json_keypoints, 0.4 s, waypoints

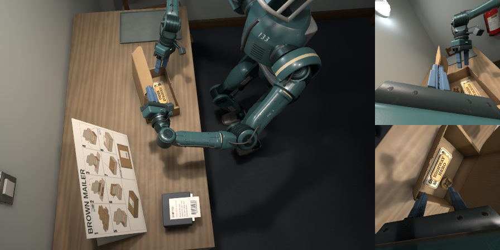R 504 -82 988, 37 25 -89, 67 60 45, 53. L 589 88 1112, -2 -100 0, -73 1 -69, 2. Base. Camera 647 688 2083, -13 -39 -91, -94 33 0
{"right": {"points": [459.4, -112.1, 1095.2, 479.8, -103.7, 971.7, 528.7, -60.1, 1004.5]}, "left": {"points": [591.5, 208.3, 1112.1, 581.5, 88.5, 1104.9, 597.5, 88.2, 1120.0]}, "base": [0.0, 0.0, 0.000]}

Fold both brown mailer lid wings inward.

{"right": {"points": [444.7, -145.2, 1100.3, 486.1, -140.4, 982.4, 511.5, -83.3, 1014.6]}, "left": {"points": [591.3, 208.0, 1112.5, 582.1, 88.1, 1105.8, 597.0, 88.0, 1120.2]}, "base": [-0.1, 0.3, 0.000]}
